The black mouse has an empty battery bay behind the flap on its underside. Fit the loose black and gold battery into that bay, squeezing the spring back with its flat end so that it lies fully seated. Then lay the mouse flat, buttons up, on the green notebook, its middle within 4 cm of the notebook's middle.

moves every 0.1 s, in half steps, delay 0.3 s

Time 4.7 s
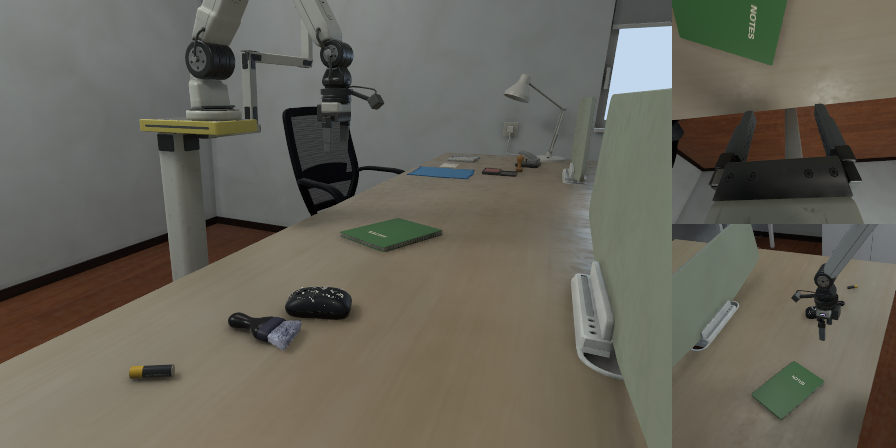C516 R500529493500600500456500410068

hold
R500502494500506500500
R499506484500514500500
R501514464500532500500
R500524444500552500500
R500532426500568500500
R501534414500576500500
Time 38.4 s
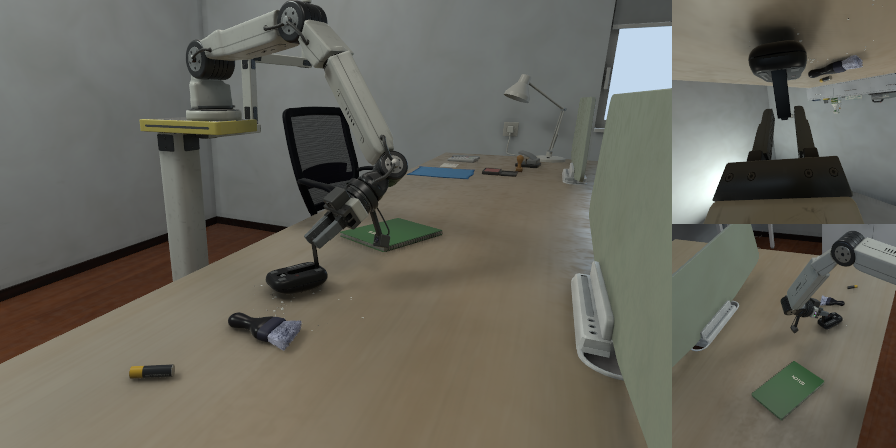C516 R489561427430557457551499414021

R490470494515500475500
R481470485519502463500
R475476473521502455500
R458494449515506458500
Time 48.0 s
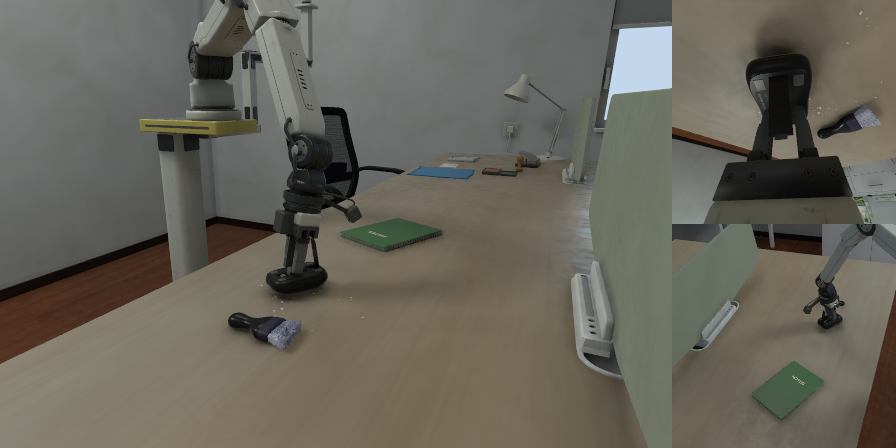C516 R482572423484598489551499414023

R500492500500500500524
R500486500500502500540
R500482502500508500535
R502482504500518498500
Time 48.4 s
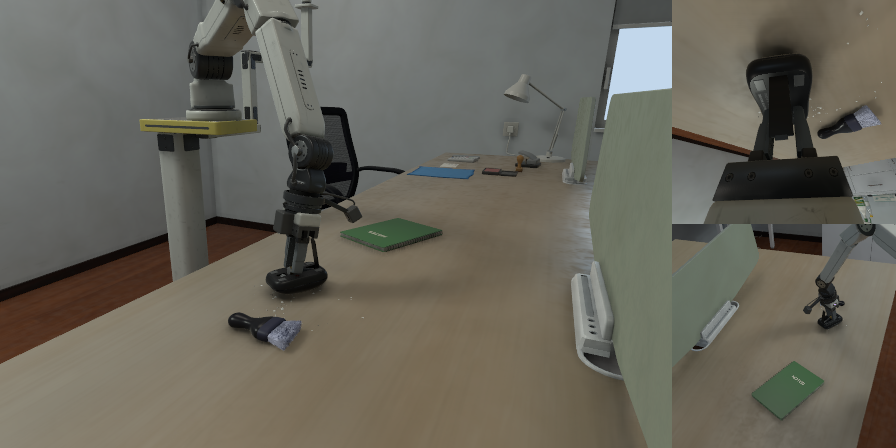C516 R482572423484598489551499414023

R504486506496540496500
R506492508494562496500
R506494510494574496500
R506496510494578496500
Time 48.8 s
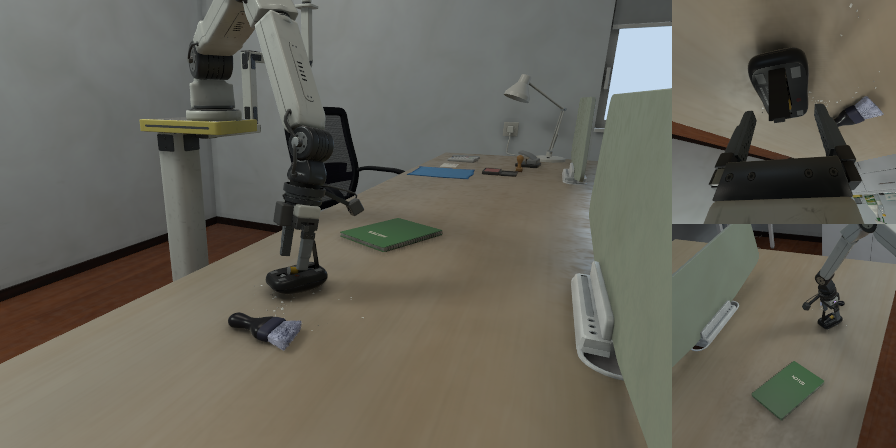C516 R482568423484598490543498410068

R506498510492580496500
R508500510492580498500
R506500510492580500500
R506502510492580500500
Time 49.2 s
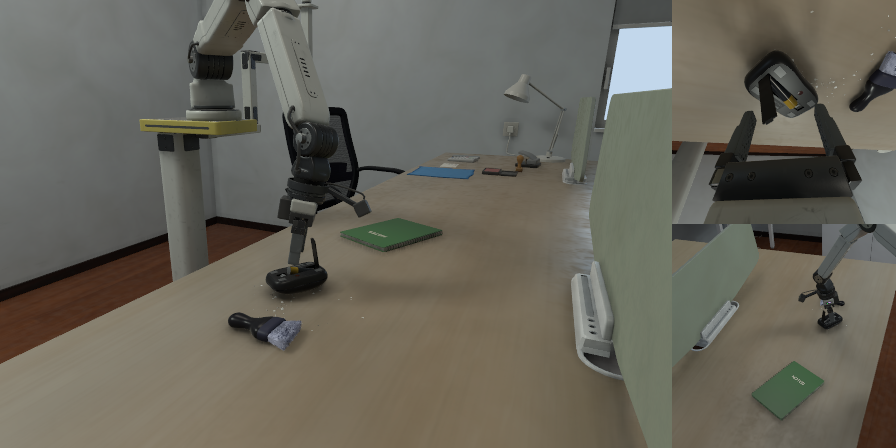C516 R483567425482598495490493401068

R506504510492578502500
R506504510494570502500
R504504506496552502500
R502502504496532500500
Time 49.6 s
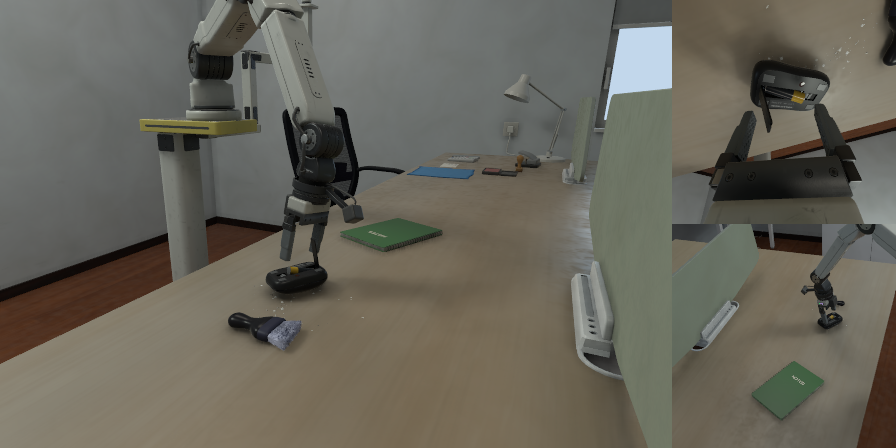C516 R485567427481598500437487423068

R500500502498516500500
hold
R500500500
hold
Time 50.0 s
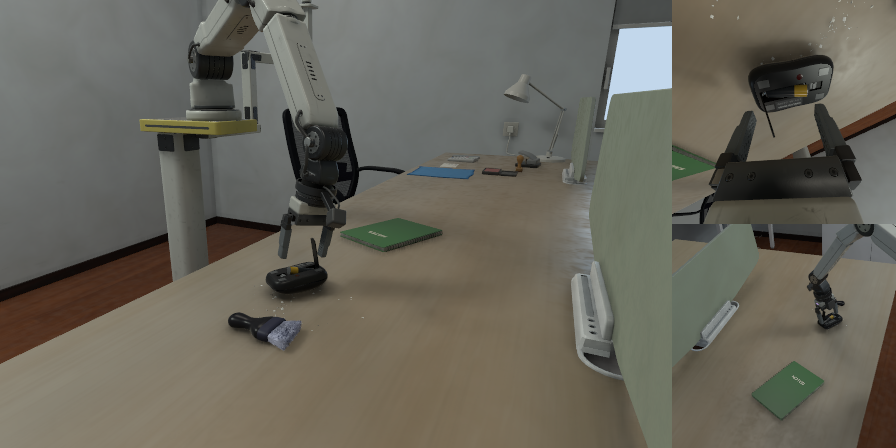C516 R485568429480598503416484449068

hold
R500508500
R500516500
R500518500
R502518498
R502516498
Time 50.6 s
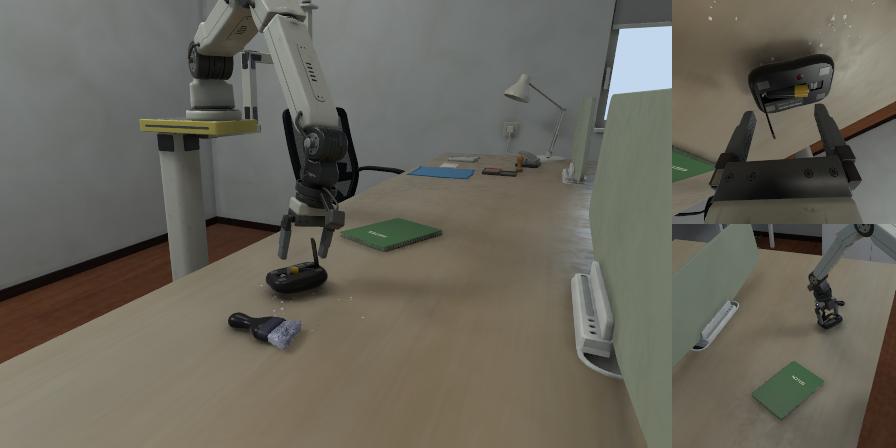C516 R485569429480598503415484450068

R500512500
hold
hold
R500500500500500500496
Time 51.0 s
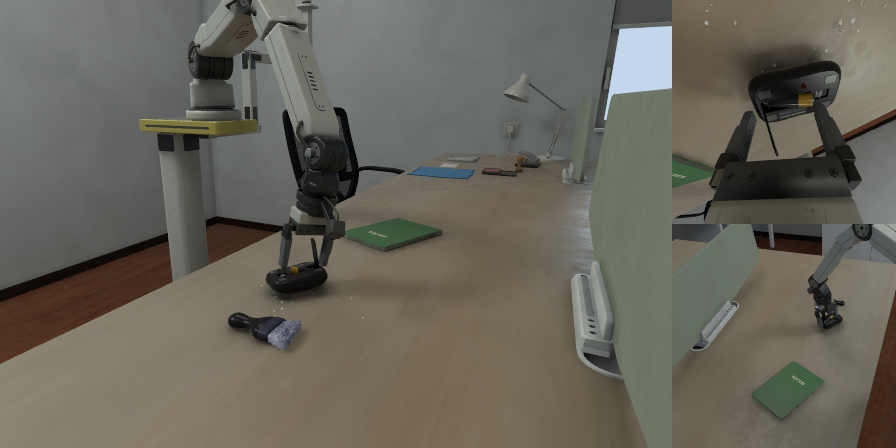C516 R486572428480598503415484450068

hold
R500500500500500500496
hold
R500500500500500500496
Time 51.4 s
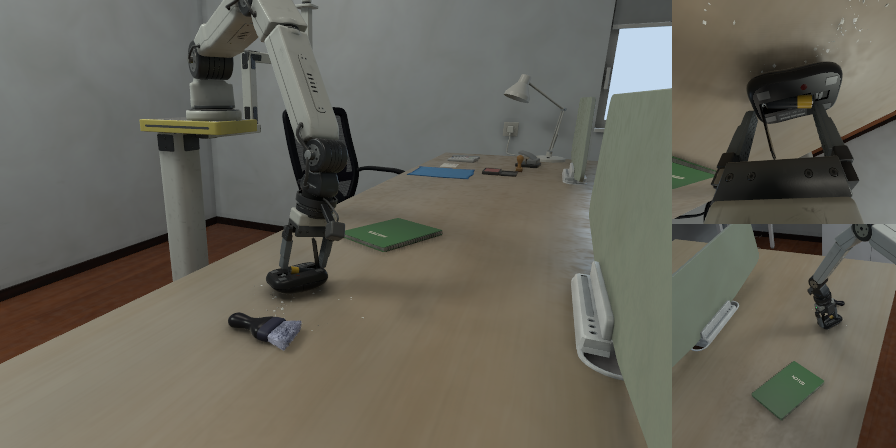C516 R485573429480598503415484450064

hold
R500500500500500500497
hold
hold
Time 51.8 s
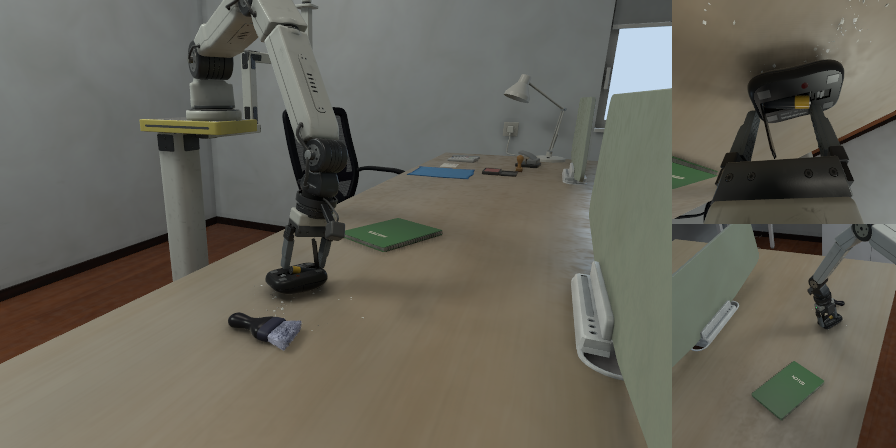C516 R485573429480598503415484450060

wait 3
R500502500502500498500
R500502500504500496500
R500502500504500494500
R500502500504500494500
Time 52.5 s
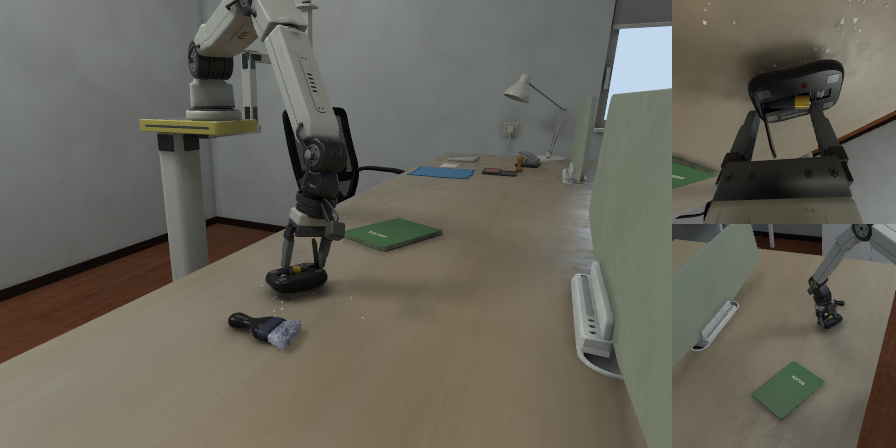C516 R485573429480598503415484450059

R500502500504500496500
R500502500502500496509
hold
hold
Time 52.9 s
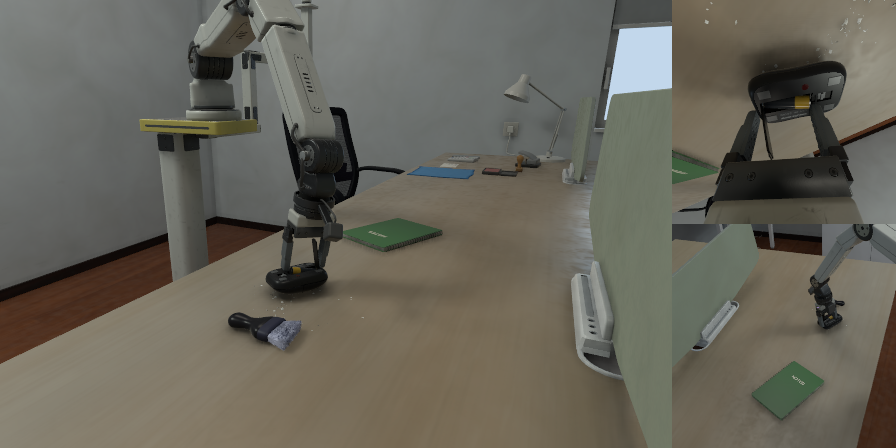C516 R485573429484598506415489449059

hold
hold
hold
R500498500
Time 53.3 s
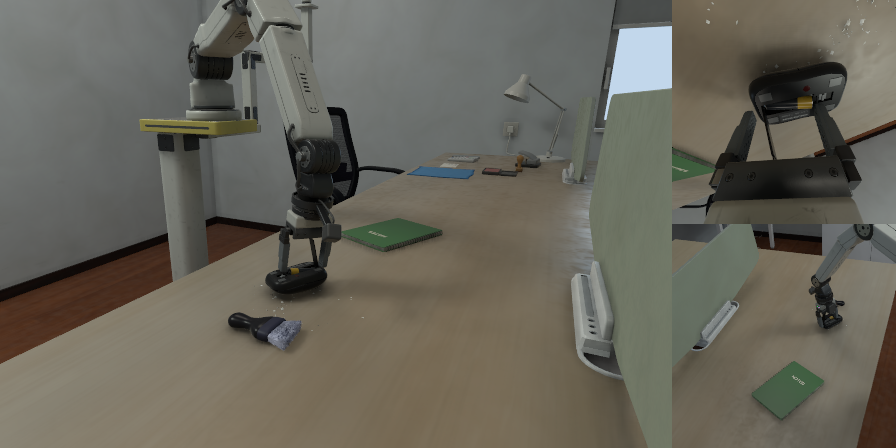C516 R485573429485599507414491449068

R500490500
R500482500502500500500
R502480502514498504500
R506480502526496507500
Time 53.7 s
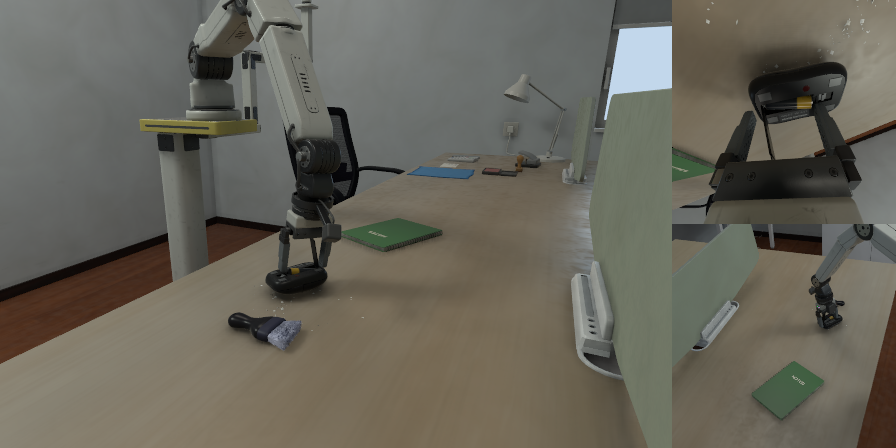C516 R485573429485599507414491449068

R510482504538494509500
R512484506546494511500
R510488506540494509500
R506492504528496505500
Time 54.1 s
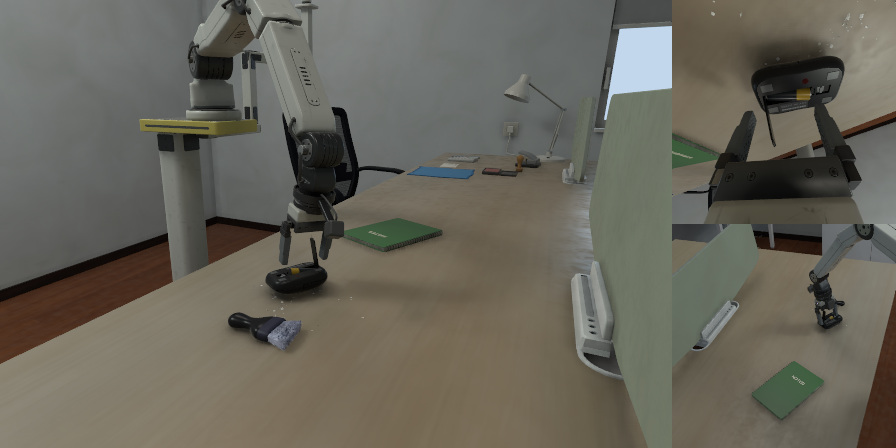C516 R486569429483597516415494447068

R504496502516498503500
hold
hold
hold
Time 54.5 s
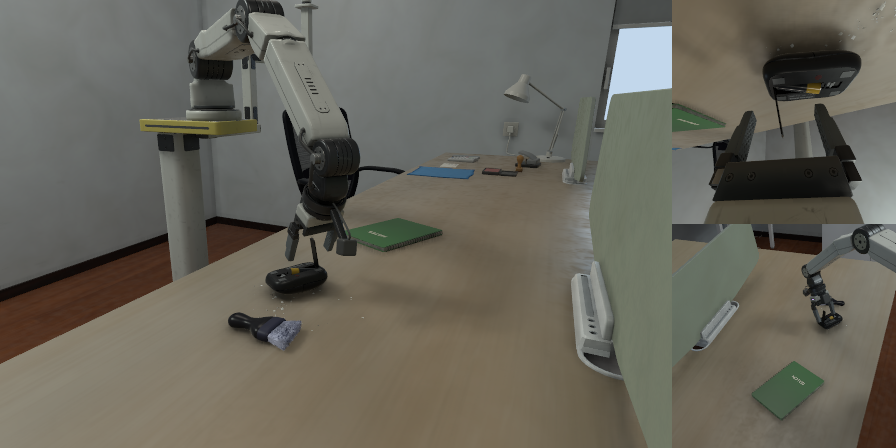C516 R488567430476588541418504444068

R498508500500498498500
R498516500500496498500
R500520500
R502516500
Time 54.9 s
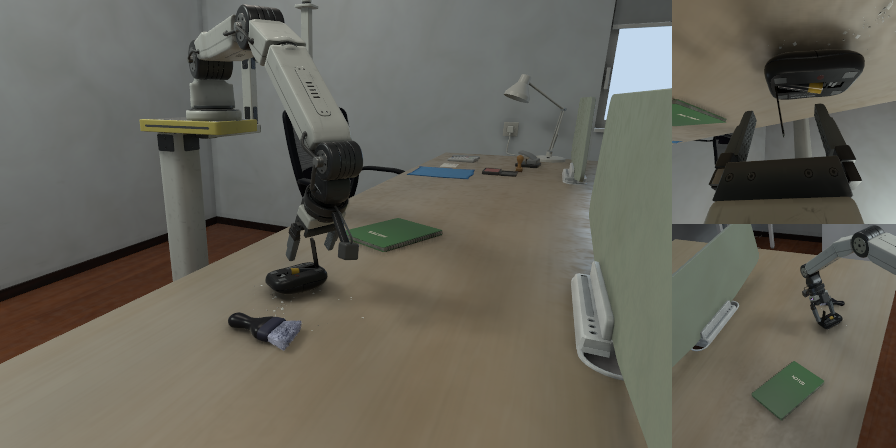C516 R488567430476587543418505443068

R500516502
R500514500
R502514500
R502510500
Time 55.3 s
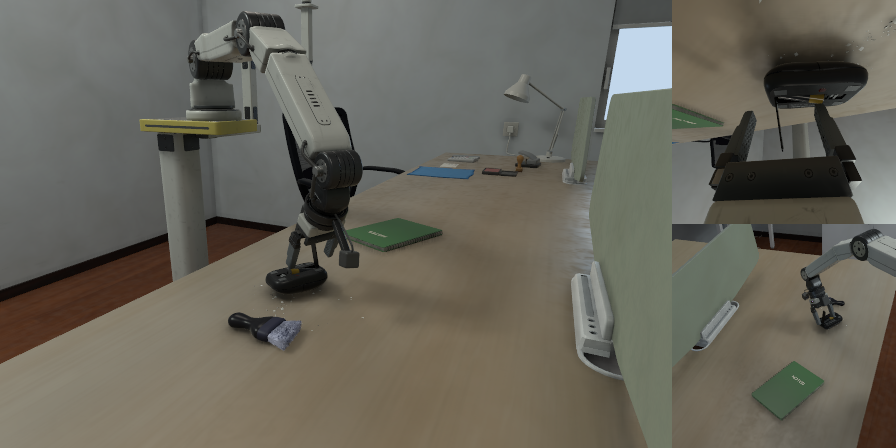C516 R488570430475587543419506442068

R500498502
R498484500
R496466498
R494454496500496498496
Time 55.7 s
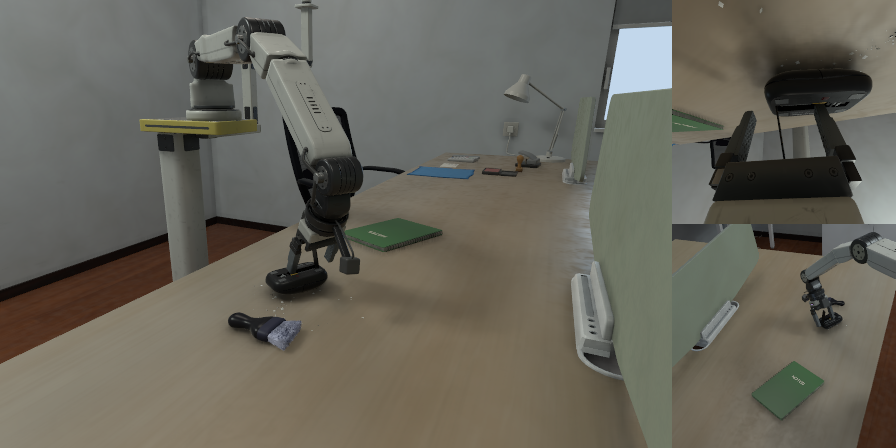C516 R489572430475587543419506442068

R496454496498480492500
R498462496493462482496
R500472496493446474500
R500476494491436472496
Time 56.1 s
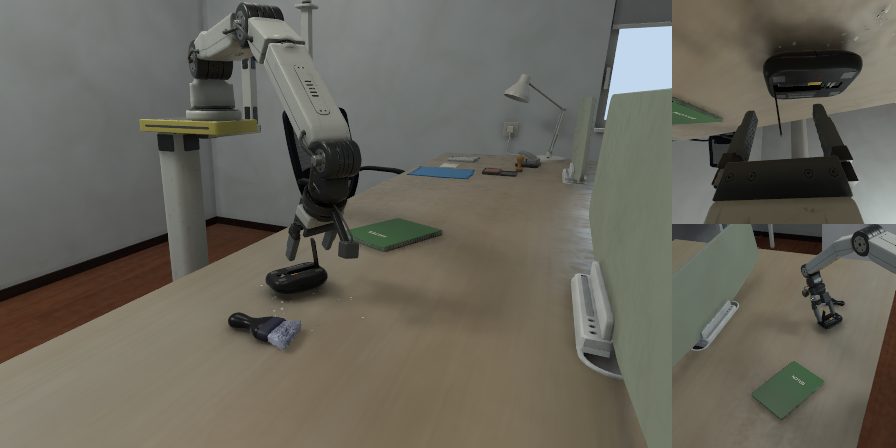C516 R488565429475587542421507440064

R502480494491432470500
R504480494491432470496
R504482492491434470500
R506484488491434468496
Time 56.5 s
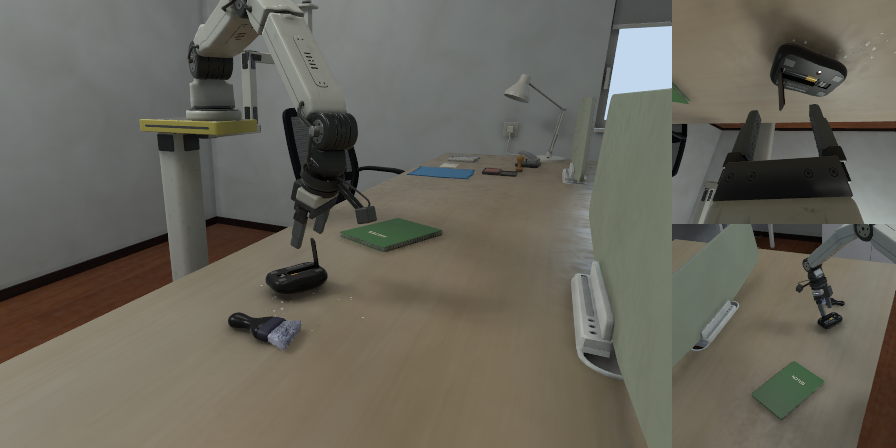C516 R488559428478594527453514413056

R505490484491432468500
R507494480491432470496
R507498480491438472500
R507500480493444474496
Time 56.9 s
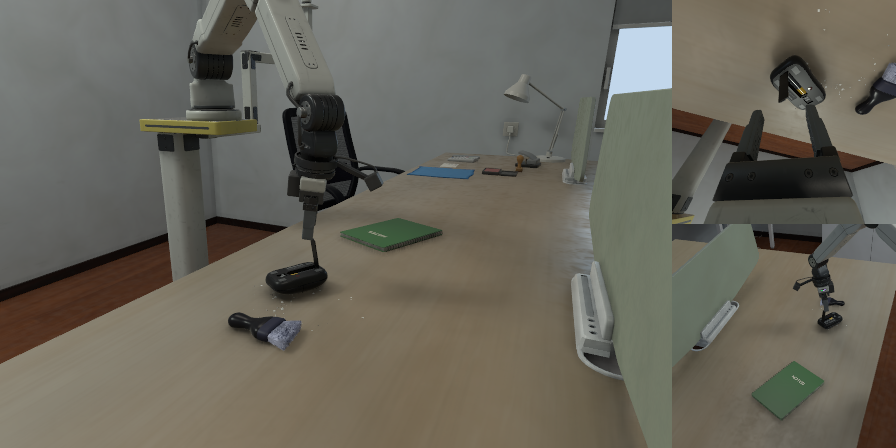C516 R489556426491599512503513401048

R506500486495460482500
R504500492496474488496
R502500496
R500500498500496498500
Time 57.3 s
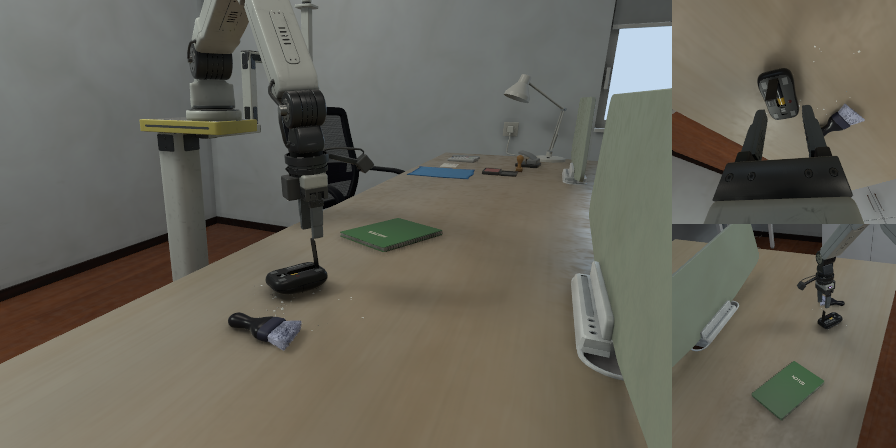C516 R490555422506600506546502411040

hold
hold
hold
hold
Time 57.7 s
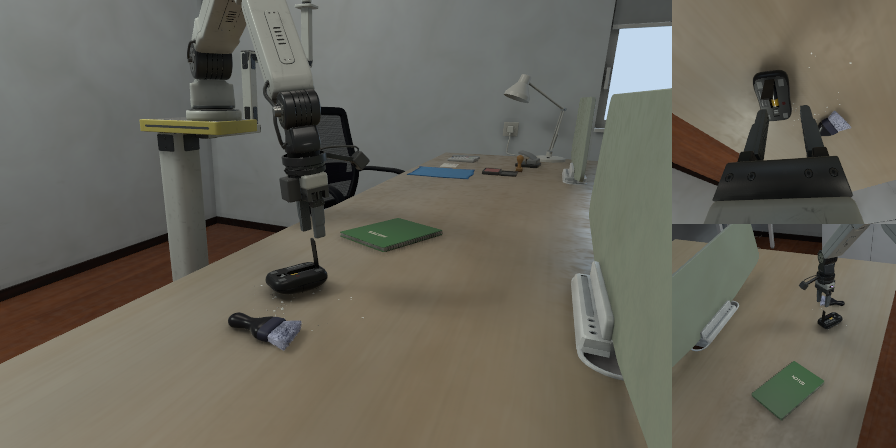C516 R490555421510599505553499415036

hold
R512502508
R524506513500500502500
R535512519
R537516519500500502500
R518522509
R496524498
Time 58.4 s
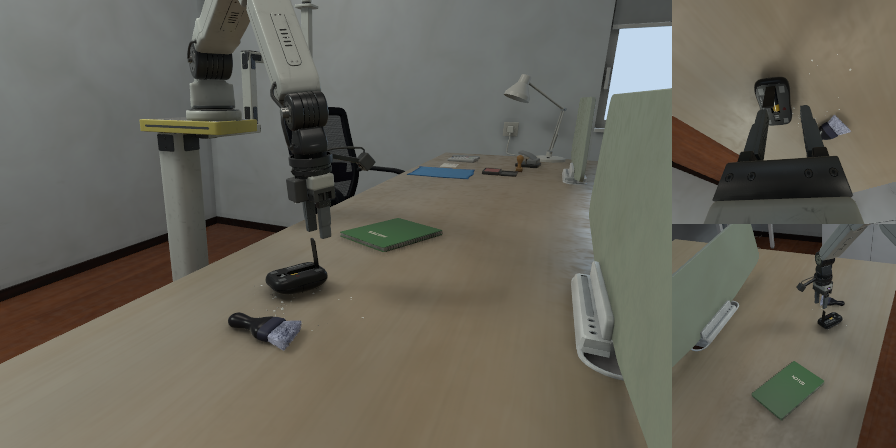C516 R494556423509599505553500415036

R478520487
R471514481
R469514479
R471520481
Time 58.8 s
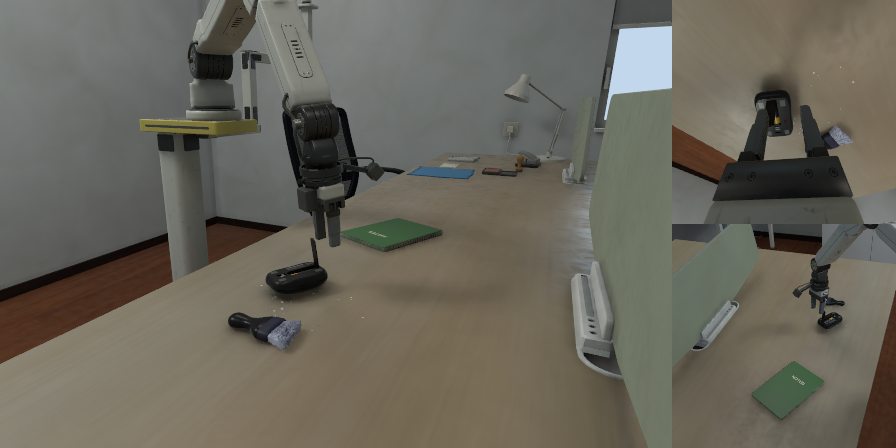C516 R496561425508600505553500415036

R473526483
R478530487
R482530489
R486528490
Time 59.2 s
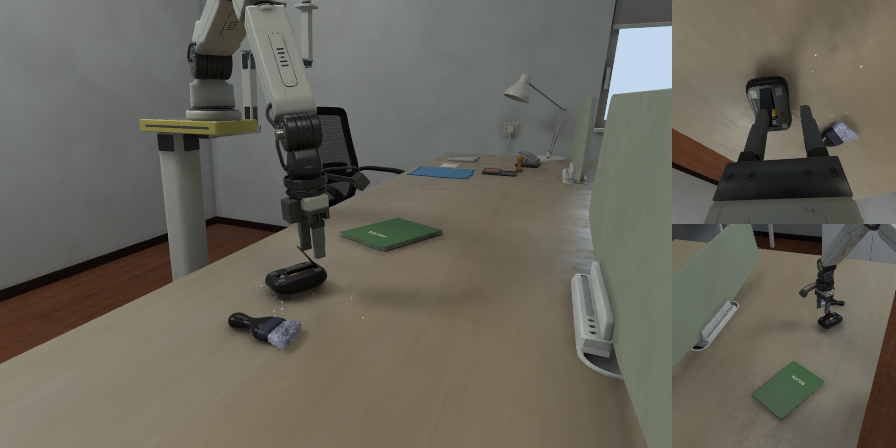C516 R490564420508600505553500415036

R490524494
R494518498
R498516500
R500516500
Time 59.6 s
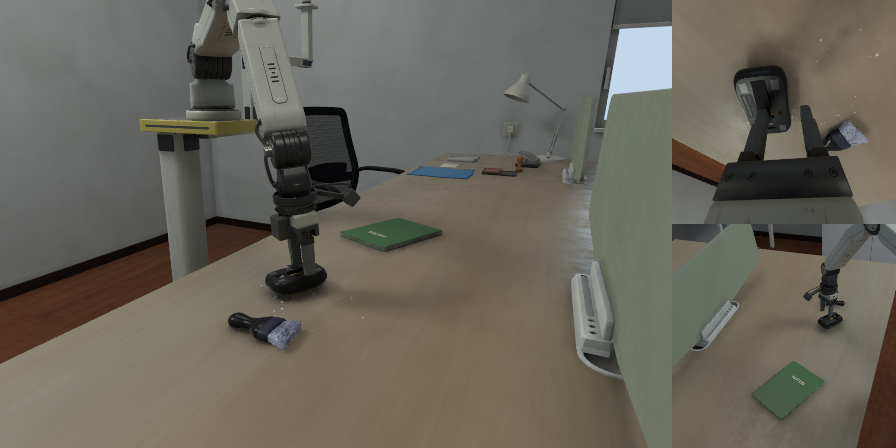C516 R486571418508600506553500415036

R500518500
R502520502
R502512504
R502502504
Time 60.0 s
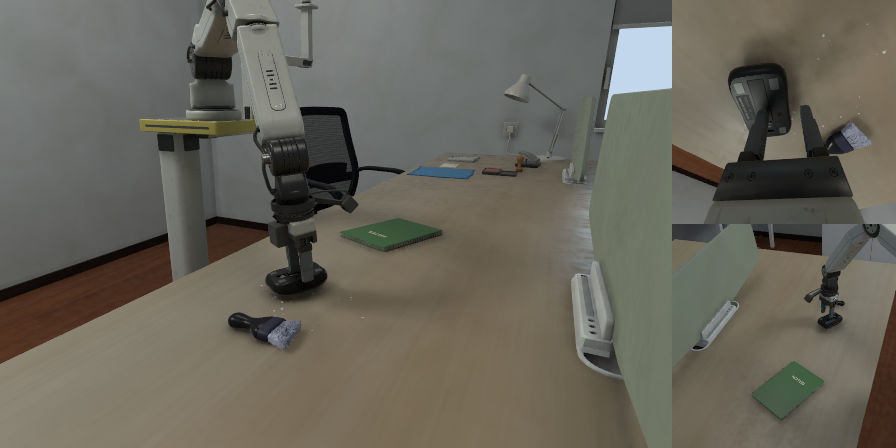C516 R486573418508600505553500415037

R502494504
R504486504
R506482504
R508482504
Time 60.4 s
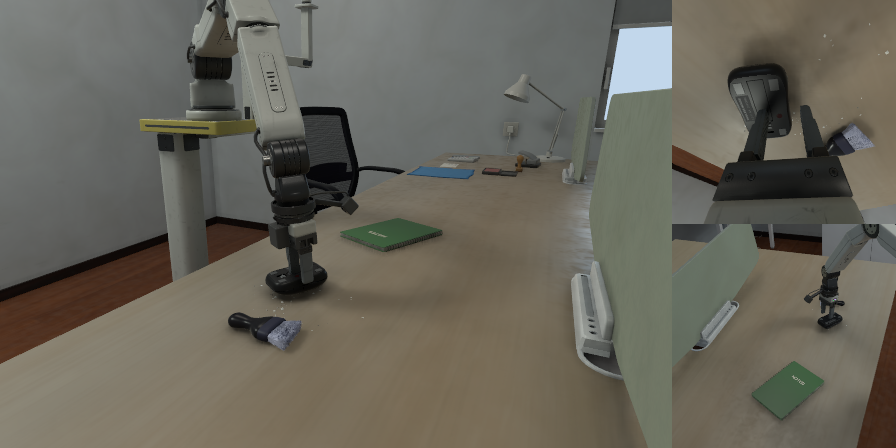C516 R486573418508600506553501415037

hold
R502496502
hold
hold
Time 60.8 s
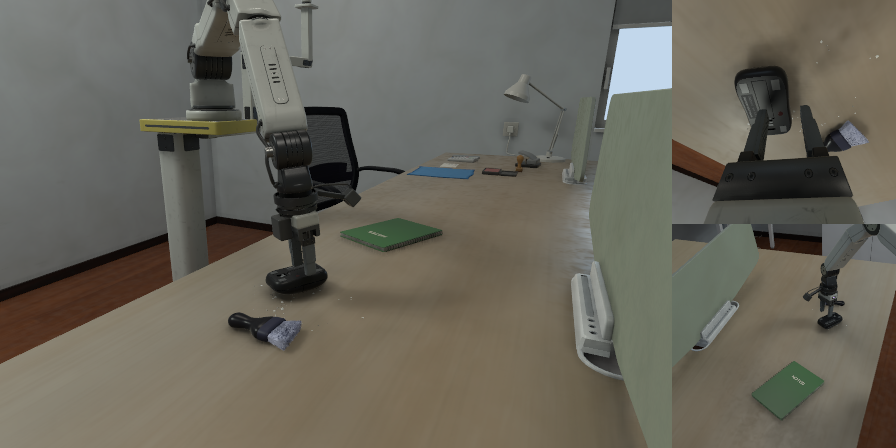C516 R487570419508600505553500415036

hold
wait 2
R500496502494500508500
R500494508489500518516
R503492516483500529500
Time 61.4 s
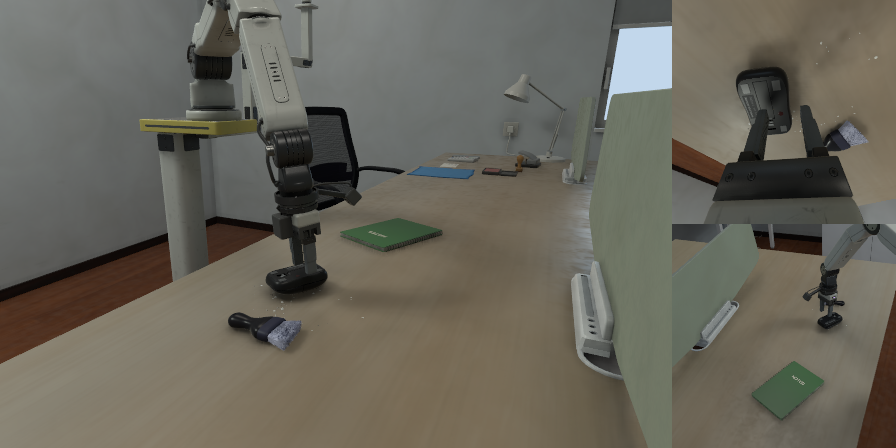C516 R487570419508600505553500415036

R503490520477500537500
R503490522473500543516
R503496522471500545500
R503500520471500543500
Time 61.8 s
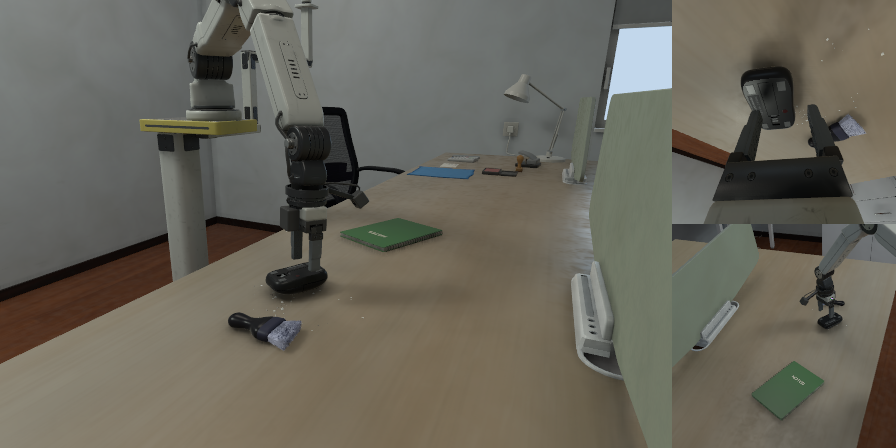C516 R487568421493600496553500415052

R502500514477502533500
R502500508485502521500
hold
hold
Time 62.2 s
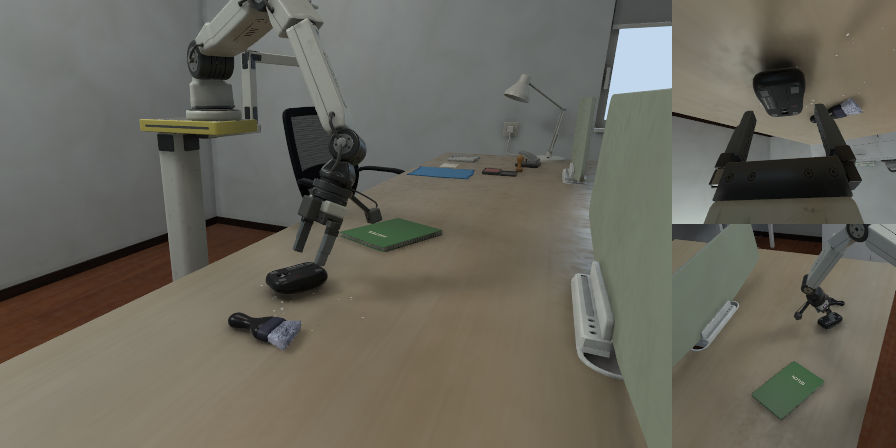C516 R488567426463590477553500415068

hold
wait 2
R500514500
R500530500
R498538500
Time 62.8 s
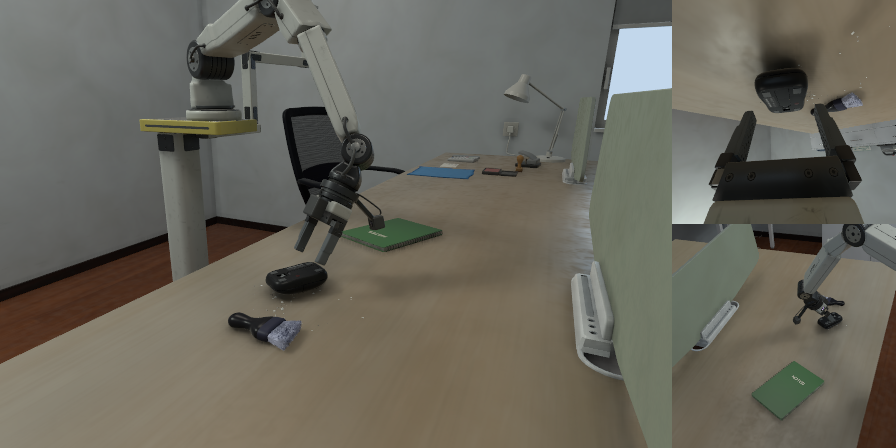C516 R488567426458587473552499415068

R498536500
R500532500
R500528500
R502516500
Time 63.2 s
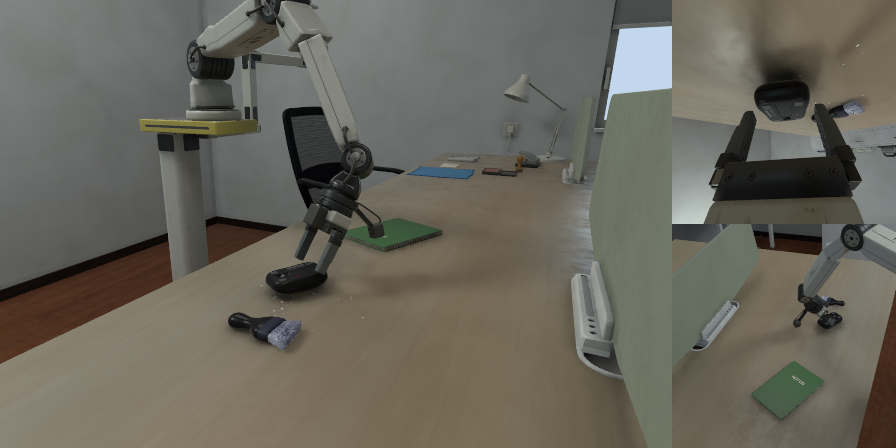C516 R488572426458587473552499415068

hold
hold
R500500500500500500497
hold
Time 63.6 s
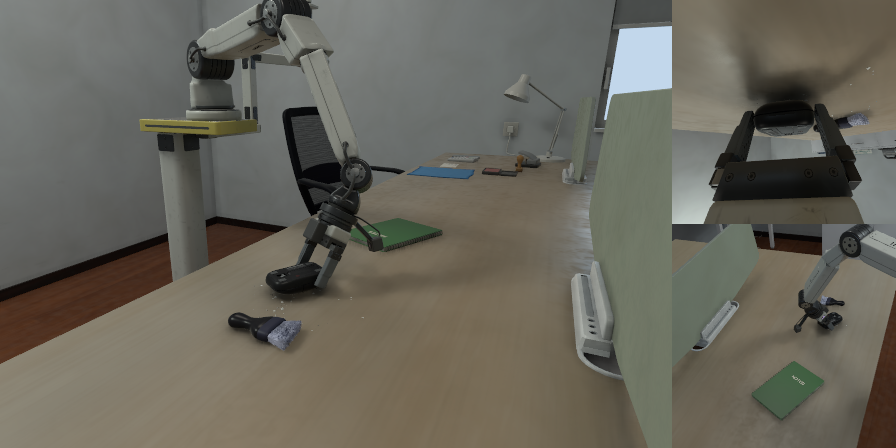C516 R488578426458587473552499415068

R500500500500500500497
hold
hold
hold
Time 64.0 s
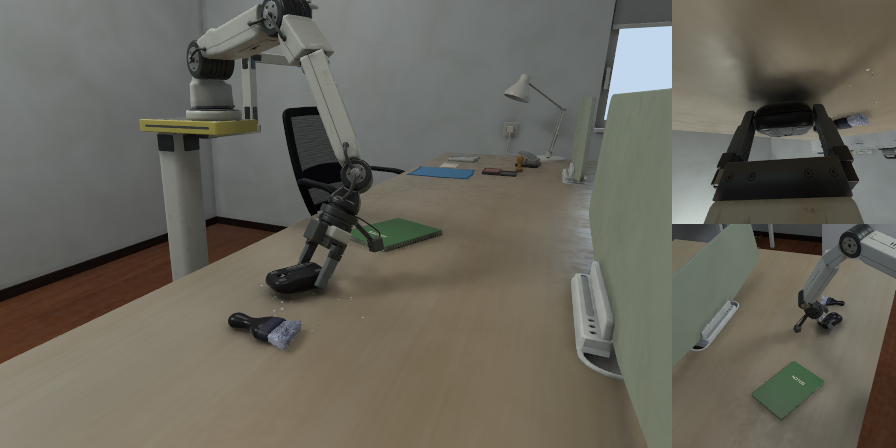C516 R488578426458587473552499415065

R500498500
hold
hold
hold
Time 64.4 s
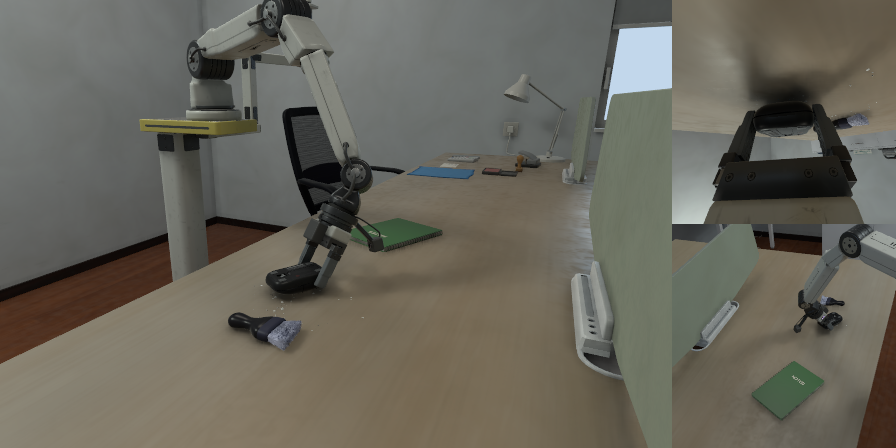C516 R488578426458587473552499415063

R498498500
R496492498
R494486496
R490480492
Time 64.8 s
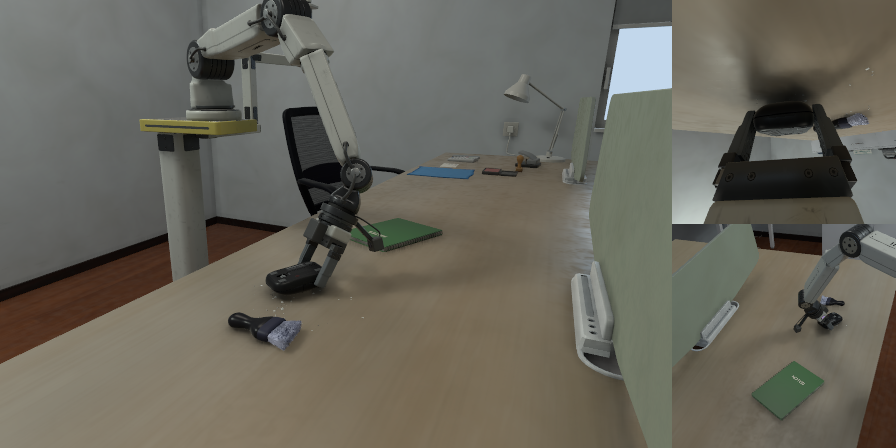C516 R488578426458587473552499415063

R486476490
R480474489
R476472487
R473472483
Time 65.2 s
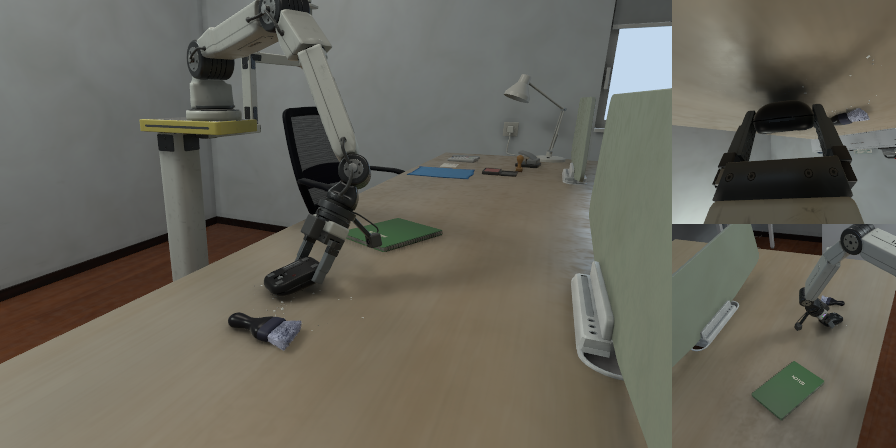C516 R487575425458587473552499415063

R473470483
R473464483
R475458485
R482462489
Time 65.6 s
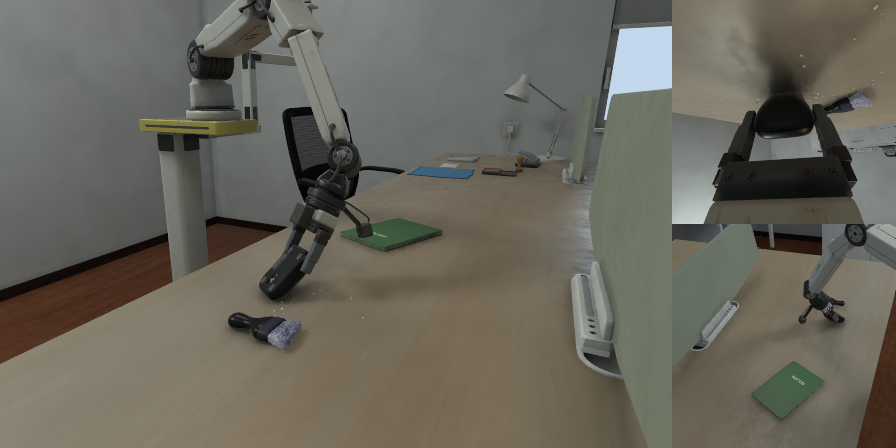C516 R482570423458587473552499415063

R488468492
R496482498
hold
hold
